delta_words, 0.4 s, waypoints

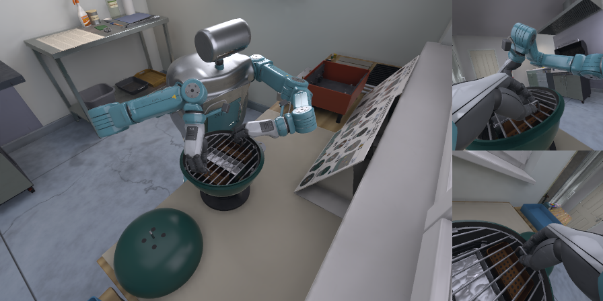R -95 506 466, 13 99 -5, -28 -1 -96, 0, tips 16 42 124, 24 57 125, 6 49 123. L 15 504 595, -64 71 29, 74 47 48, 0, tips 17 -42 123, 24 -61 126, 7 -46 123. Base. Camera 1492, -4 68 73, 100 5 0

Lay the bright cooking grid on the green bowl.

R up 1 tipaway 0 open 1t499497500i500504500m500503500 L up 1 tipaway 0 open 3t499503500i500497500m500496500 B500500500
